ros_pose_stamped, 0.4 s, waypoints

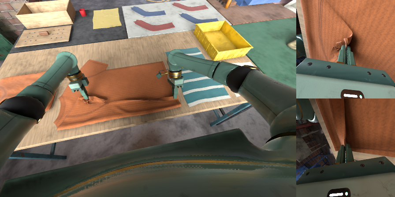R 417 -233 825, -52 0 -85, 85 0 -52, 4. L 520 272 825, -35 0 -94, 94 0 -35, 4. Base. Camera 119 -13 1391, 48 -10 -87, -20 -98 0
right_pose: {position: {x: 0.4171, y: -0.2334, z: 0.8254}, orientation: {x: -0.679, y: -0.682, z: 0.191, w: 0.194}}
right_gripper: {position: 0.0042}
left_pose: {position: {x: 0.5198, y: 0.2722, z: 0.8247}, orientation: {x: -0.696, y: -0.696, z: 0.124, w: 0.126}}
left_gripper: {position: 0.0037}
base: {forward: 0.0000, left: 0.0000, turn_left: 0.000}

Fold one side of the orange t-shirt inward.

right_pose: {position: {x: 0.4202, y: -0.2330, z: 0.8262}, orientation: {x: -0.683, y: -0.686, z: 0.176, w: 0.178}}
right_gripper: {position: 0.0182}
left_pose: {position: {x: 0.5227, y: 0.2729, z: 0.8254}, orientation: {x: -0.698, y: -0.697, z: 0.115, w: 0.112}}
left_gripper: {position: 0.0177}
base: {forward: -0.0001, left: 0.0000, turn_left: 0.000}
